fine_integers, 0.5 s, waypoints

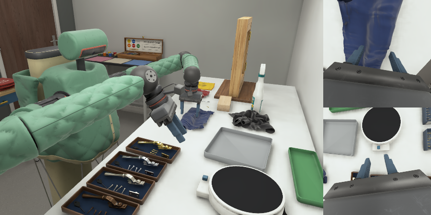R 650 -198 186, 55 15 -82, 27 -96 0, 40. L 502 288 38, -1 0 -100, -100 -7 1, 73. Base. Camera 893 -823 558, -41 82 -39, 89 45 0
65009,-19795,18590,-28968,-3930,-9147,3972,50158,28807,3755,22949,-21394,-103,7255,0,0,0

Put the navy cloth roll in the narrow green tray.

64986,-19816,18600,-28958,-3925,-9152,3972,50193,28800,1473,22955,-21401,-87,7255,17,1,1
